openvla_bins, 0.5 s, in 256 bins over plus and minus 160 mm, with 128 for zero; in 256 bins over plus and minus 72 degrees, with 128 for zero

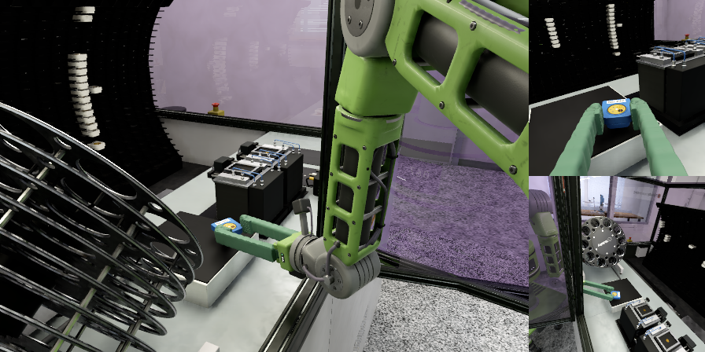R -63 120 859, -61 -7 79, 78 -27 57, 44. Camera 547, -1 -92 -40

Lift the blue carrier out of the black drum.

128 134 131 129 129 125 116
